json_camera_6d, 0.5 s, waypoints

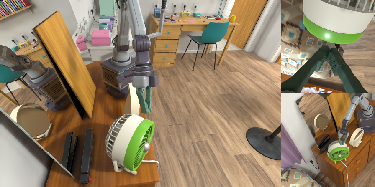R 20 55 527, 8 96 28, 45 -28 85, 0. Camera 676, 5 -77 -63
{"arm": {"position": [0.020, 0.055, 0.527], "rotation": [-0.892, -0.056, 0.449, 0.445, -0.282, 0.850], "gripper": 0.000}}

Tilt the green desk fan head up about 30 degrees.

{"arm": {"position": [0.021, 0.064, 0.526], "rotation": [-0.873, -0.055, 0.485, 0.478, -0.298, 0.826], "gripper": 0.000}}
